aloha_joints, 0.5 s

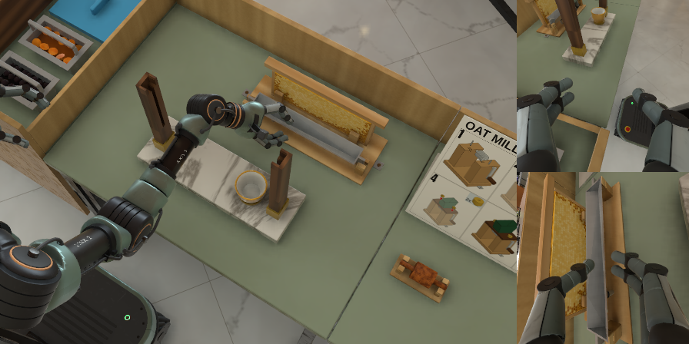R joints 32 -5 61 -45 -62 -156, 705 -329 96, 52 -56 -64, -78 0 -63, 23, tips 0 -21 146, 12 20 147, -12 20 147. L joints -17 39 135 75 -71 42, 362 139 196, 24 -75 -62, -96 -27 -4, 86, tips 0 52 145, 12 -51 147, -12 -50 147. Torso joints 724. Base. Camera 102 -633 1365, 34 21 -92, 54 -84 0
[-0.299, 0.679, 2.352, 1.305, -1.231, 0.737, 0.68, 0.000, 0.052, 0.145, 0.012, -0.051, 0.147, -0.012, -0.050, 0.147, 0.558, -0.079, 1.073, -0.780, -1.090, -2.730, 0.19, 0.000, -0.021, 0.146, 0.012, 0.020, 0.147, -0.012, 0.020, 0.147, 0.724, 0.000, 0.000, 0.000]

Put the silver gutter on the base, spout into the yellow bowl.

[-0.300, 0.680, 2.353, 1.306, -1.230, 0.737, 0.68, 0.000, 0.052, 0.145, 0.012, -0.051, 0.147, -0.012, -0.051, 0.147, 0.698, -0.017, 0.741, -0.788, -0.933, -2.603, 0.12, 0.000, -0.016, 0.146, 0.012, 0.014, 0.147, -0.012, 0.015, 0.147, 0.724, 0.000, 0.000, 0.000]
